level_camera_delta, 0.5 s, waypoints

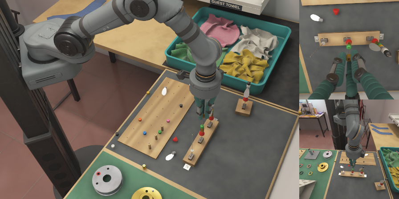R 111 927 725, 0 100 0, -16 0 99, 12. Base. Camera 1908, -7 75 66, 100 9 0

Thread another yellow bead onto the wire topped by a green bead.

R500512500500500500495 B500500500
